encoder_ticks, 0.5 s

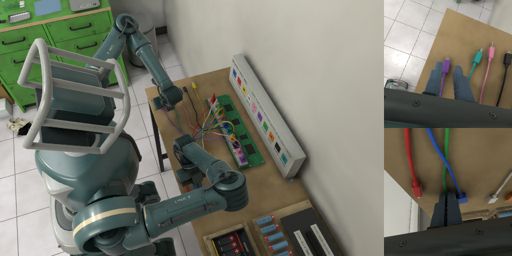R joints 95 3 -120 107 -90 95 6, 333 -89 16, 8 -57 -82, 99 13 0, 2. L joints 103 55 -127 129 -106 100 -8, 318 338 50, -8 57 -82, 99 14 0, 20. Torso joints 343. Base. Camera 155 -513 1112, 19 53 -82, 94 -33 0
3130,2082,686,3266,1021,3131,2113,2,3223,2674,605,3511,846,3182,1961,20,343,0,0,2048

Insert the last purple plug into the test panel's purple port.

3114,2021,707,3209,1041,3148,2117,0,3223,2674,605,3511,846,3183,1961,20,343,0,0,2048
